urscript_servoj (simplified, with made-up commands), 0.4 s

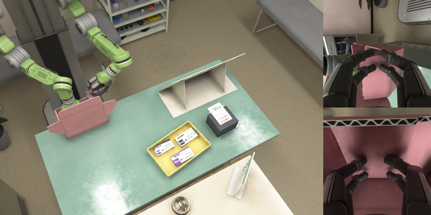R joints -29 -24 64 60 25 -106 -30, 472 -21 872, 26 -1 -96, -2 100 -2, 34, tips 18 -28 146, 18 22 145, -18 28 146, -18 -29 146. L joints 14 -43 93 46 97 -141 -41, 393 112 968, -9 -68 -73, 0 73 -68, 10, tips 18 13 146, 18 -13 146, -18 -9 144, -18 13 146. Torso joints 768. Base. Camera 1343 -23 2266, -46 26 -85, 46 89 3
right: servoj([-0.5032, -0.4233, 1.1233, 1.0493, 0.4426, -1.8432, -0.5186])
right: rq_move(187)
right: set_thumb([0.018, -0.028, 0.146])
right: set_index([0.018, 0.022, 0.145])
right: set_middle([-0.018, 0.028, 0.146])
right: set_ring([-0.018, -0.029, 0.146])
left: servoj([0.2496, -0.7462, 1.6309, 0.8012, 1.7001, -2.4623, -0.7241])
left: rq_move(234)
left: set_thumb([0.018, 0.013, 0.146])
left: set_index([0.018, -0.013, 0.146])
left: set_middle([-0.018, -0.009, 0.144])
left: set_ring([-0.018, 0.013, 0.146])
set_torso([0.768])
set_base([0.000, 0.000, 0.0000])

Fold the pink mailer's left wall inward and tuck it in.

right: servoj([-0.4996, -0.4329, 1.1205, 1.0627, 0.4380, -1.8253, -0.5272])
right: rq_move(171)
right: set_index([0.018, 0.028, 0.147])
left: servoj([0.2495, -0.7484, 1.6314, 0.8026, 1.7002, -2.4612, -0.7253])
left: rq_move(235)
left: set_index([0.018, -0.013, 0.147])
left: set_middle([-0.018, -0.015, 0.147])
left: set_ring([-0.018, 0.013, 0.147])
set_base([0.000, 0.000, -0.0003])
